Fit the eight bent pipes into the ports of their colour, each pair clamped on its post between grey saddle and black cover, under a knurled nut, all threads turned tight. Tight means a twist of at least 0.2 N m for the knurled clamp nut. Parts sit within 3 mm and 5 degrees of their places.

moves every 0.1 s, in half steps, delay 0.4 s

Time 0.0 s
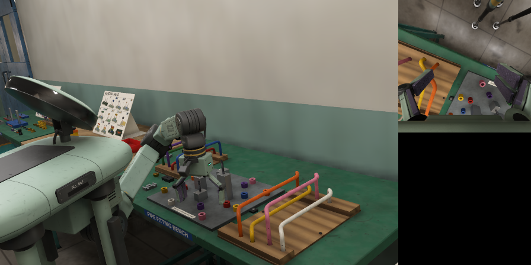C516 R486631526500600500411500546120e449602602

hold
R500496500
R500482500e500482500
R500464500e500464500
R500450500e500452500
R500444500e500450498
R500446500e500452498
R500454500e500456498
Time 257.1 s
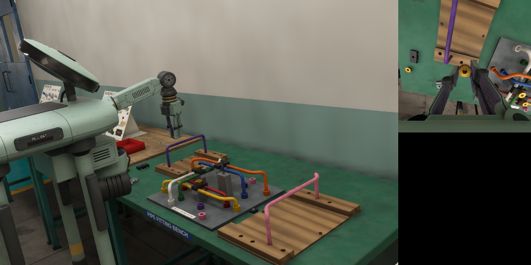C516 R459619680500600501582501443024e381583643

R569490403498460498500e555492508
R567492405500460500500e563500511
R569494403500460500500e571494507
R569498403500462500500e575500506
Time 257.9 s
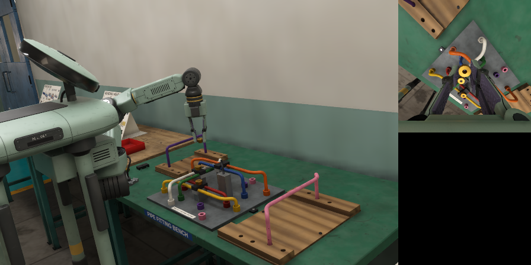C516 R488616641499600501600501496024e401578645

R525542464500486500500e537534513
R513540485500492498500e519534515
R504528496
hold
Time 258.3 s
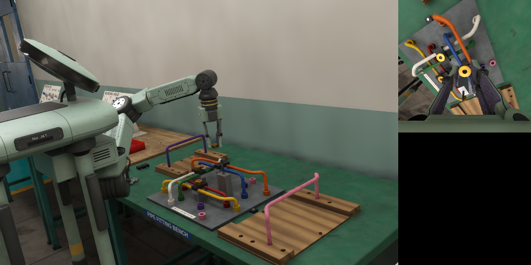C516 R502619621499600500597501524024e419580646

R498502500
hold
hold
R500504500
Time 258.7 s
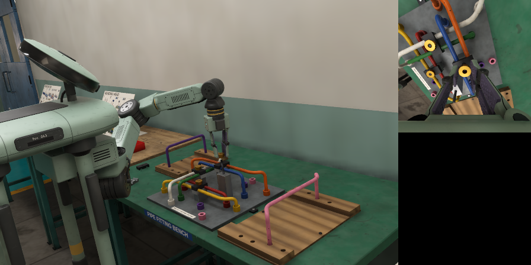C516 R505626618500600501596500529024e422585648

R500508500
R500512500
R498512500
R500510500
R500510500
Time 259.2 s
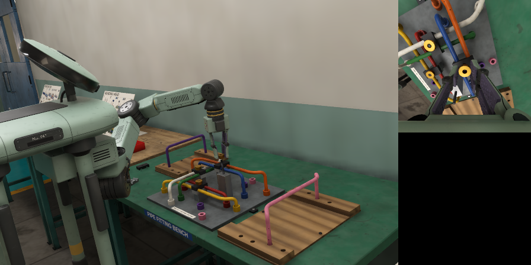C516 R504627618500600501596500529024e422585648

R500512500
R500512500
R500508500
R500500500
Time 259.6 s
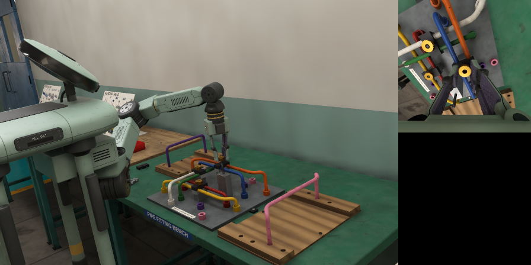C516 R504629618500600501596500529024e421586649

hold
hold
hold
hold
hold
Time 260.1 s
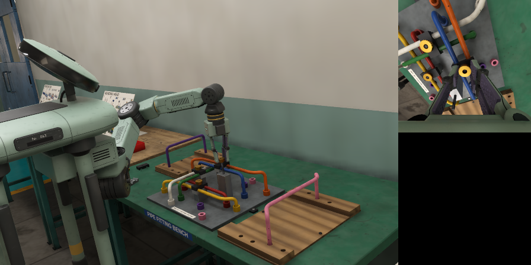C516 R504630618500600501596500529024e421586649

R500500500500518500505
R500502500500538500500
R500502500500572502500
R500502500500598502500
R500502500498612502500e511528509
R500502500498616500500e506518506
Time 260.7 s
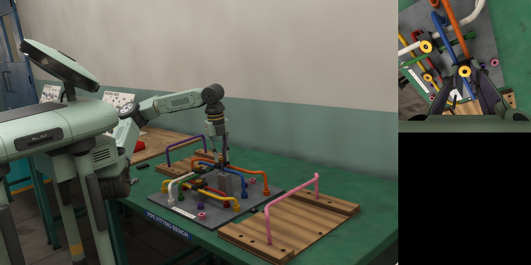C516 R504630618500600501597500525024e421587649

R498502500500614500500e500506502
R498502500500616500500e500506502
R498502500500616502500e500500500
R498502500500618502500e502502500
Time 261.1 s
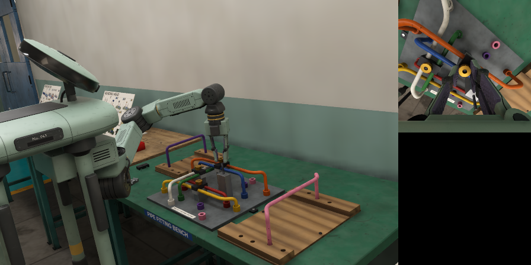C516 R505630618500600500593500463024e424592651

R498502500500614502500e498498500
R498502500500618502500e500500500
R498502500500616502500e498498500
R498502500500616502500e500504502
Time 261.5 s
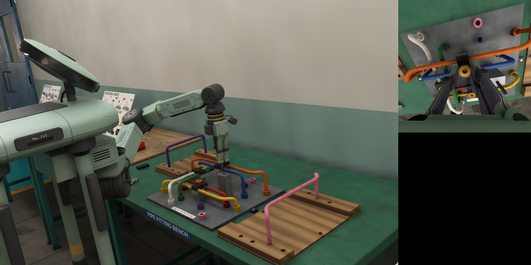C516 R505630618500600500536500407024e424593651

R498500500500616502500e498500500
R498500500500616502500e500502500
R498500500500616502500e498498500
R498500502500618502500e498502502
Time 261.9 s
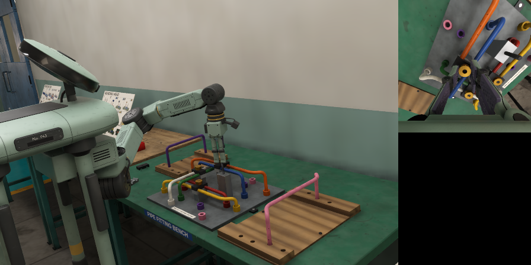C516 R505630618500600500447500415024e424594651

R498500502500618502500e496490498
R498500502500616502500e500500500
R498500502500614502500e498494498
R498500502500618502500e502506502
